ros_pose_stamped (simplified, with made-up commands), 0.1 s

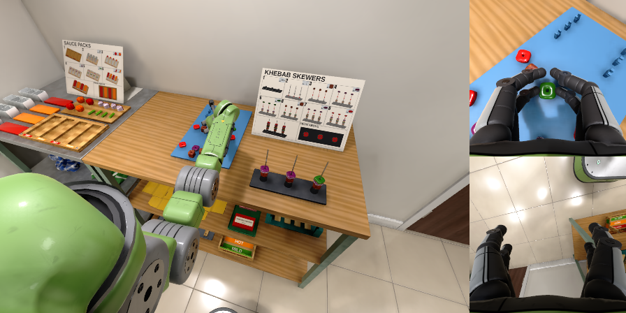R 369 -438 759, 0 0 -100, 0 100 0, 126, tips 18 -74 147, 18 74 147, -18 74 147, -18 -74 147. L 725 500 908, 40 58 -71, 82 -57 0, 5, tips 18 11 145, 18 -10 144, -18 -21 146, -18 21 146. Base. Head 29 46. Camera 105 39 1495, 61 33 -72, 48 -88 0
right_pose: {position: {x: 0.3694, y: -0.4376, z: 0.7594}, orientation: {x: 0.000, y: -1.000, z: 0.000, w: 0.001}}
right_gripper: {position: 0.1261}
right_thumb: {thumb_x: 0.0184, thumb_y: -0.0738, thumb_z: 0.1467}
right_index: {index_x: 0.0184, index_y: 0.0737, index_z: 0.1467}
right_middle: {middle_x: -0.0184, middle_y: 0.0737, middle_z: 0.1467}
right_ring: {ring_x: -0.0184, ring_y: -0.0737, ring_z: 0.1467}
left_pose: {position: {x: 0.7253, y: 0.5004, z: 0.9078}, orientation: {x: -0.818, y: -0.429, z: -0.339, w: 0.178}}
left_gripper: {position: 0.0050}
left_thumb: {thumb_x: 0.0184, thumb_y: 0.0106, thumb_z: 0.1448}
left_index: {index_x: 0.0184, index_y: -0.0104, index_z: 0.1437}
left_middle: {middle_x: -0.0184, middle_y: -0.0207, middle_z: 0.1463}
left_ring: {ring_x: -0.0184, ring_y: 0.0211, ring_z: 0.1461}
base: {forward: 0.0000, left: 0.0000, turn_left: 0.000}
head: {pan: 0.498, tilt: 0.801}

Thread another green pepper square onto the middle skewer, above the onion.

right_pose: {position: {x: 0.3692, y: -0.4378, z: 0.7594}, orientation: {x: 0.000, y: -1.000, z: 0.000, w: 0.001}}
right_index: {index_x: 0.0184, index_y: 0.0736, index_z: 0.1467}
right_middle: {middle_x: -0.0184, middle_y: 0.0736, middle_z: 0.1467}
left_pose: {position: {x: 0.7278, y: 0.4720, z: 0.9378}, orientation: {x: -0.840, y: -0.385, z: -0.347, w: 0.160}}
left_gripper: {position: 0.0044}
left_thumb: {thumb_x: 0.0184, thumb_y: 0.0104, thumb_z: 0.1447}
left_index: {index_x: 0.0184, index_y: -0.0100, index_z: 0.1435}
left_middle: {middle_x: -0.0184, middle_y: -0.0120, middle_z: 0.1437}
left_ring: {ring_x: -0.0184, ring_y: 0.0125, ring_z: 0.1437}
base: {forward: 0.0000, left: 0.0002, turn_left: 0.000}
head: {pan: 0.496, tilt: 0.800}
